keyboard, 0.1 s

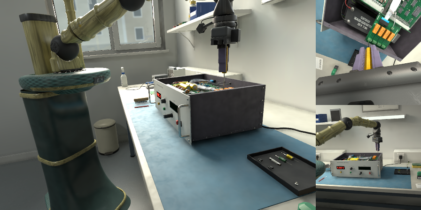R 208 65 607, 0 100 0, 57 0 82, 15. Camera 307, -2 27 96, 100 8 0

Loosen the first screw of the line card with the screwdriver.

> q11 x14
